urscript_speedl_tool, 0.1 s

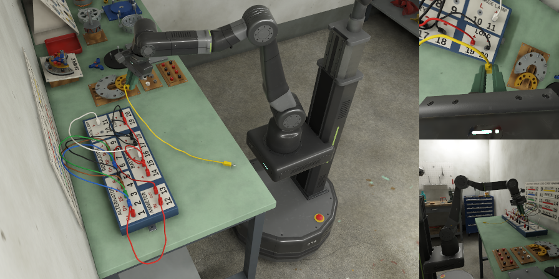R -299 964 1152, -37 93 -5, -72 -25 65, 11. Base. Camera 1146, -1 74 67, 100 1 0

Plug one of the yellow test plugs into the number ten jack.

speedl(in_tool([0.211, 0.003, 0.089, 0.00, 0.72, 0.83]), a=5)
rq_move(254)
set_base([0.000, 0.000, 0.00])
